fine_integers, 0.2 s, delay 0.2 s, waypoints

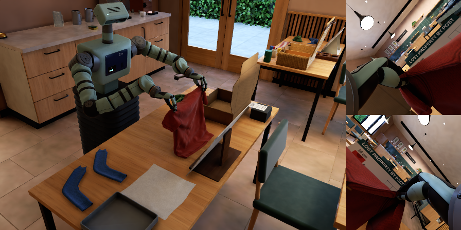R 631 -148 299, 53 0 -85, 85 1 53, 0, tips 11 35 105, 18 43 106, 2 44 105. L 630 154 297, 53 0 -85, -85 -1 -53, 0, tips 10 -36 104, 18 -40 105, 3 -41 107. Base. Camera 1300 -1157 968, -48 72 -50, 82 57 2
63147,-14828,29866,18981,19098,5510,0,1100,3510,10523,1814,4324,10581,221,4409,10528,62968,15373,29723,-19174,18983,-5510,0,1042,-3563,10421,1839,-4002,10481,327,-4104,10685,0,0,0

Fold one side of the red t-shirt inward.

61434,-14882,27594,18733,18811,5929,37,1775,7274,8280,1498,1888,9223,421,3196,9876,61247,15334,27505,-19369,19202,-5168,0,1783,-7034,8307,1383,-1589,9041,538,-2594,9672,3,-6,1
